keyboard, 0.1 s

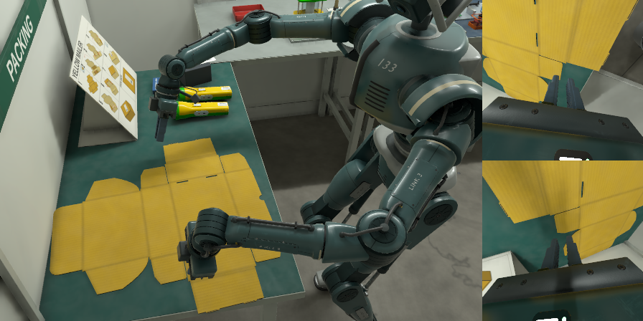R -248 827 1016, -23 89 -39, 35 -30 -89, 16. L -115 835 569, -27 93 25, 17 30 -94, 16. Base. Camera 1737, 0 67 74, 100 1 0

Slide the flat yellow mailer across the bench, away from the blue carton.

R> a6 f6 w2 k1 j1 x16 L> a8 f5 x16
